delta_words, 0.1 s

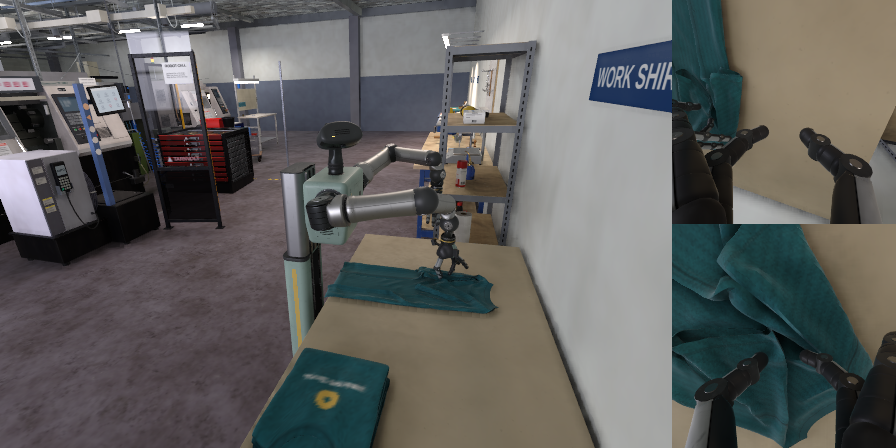R 444 772 1347, 1 100 0, 87 -1 50, 36, tips 0 -27 145, 23 103 129, 0 26 146, -23 103 129. L 457 647 1630, -9 96 -25, 30 26 92, 35, tips 0 27 145, 23 -103 129, 0 -25 147, -23 -100 131. Base. Camera 822, -1 36 93, 100 3 0

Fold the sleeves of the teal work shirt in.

R right 1 up 11 away 1 open 2t500498500i500500500m500502500r500499500 L down 1 near 1 close 1t500500499i500500499m500501499r500496496 B500500500
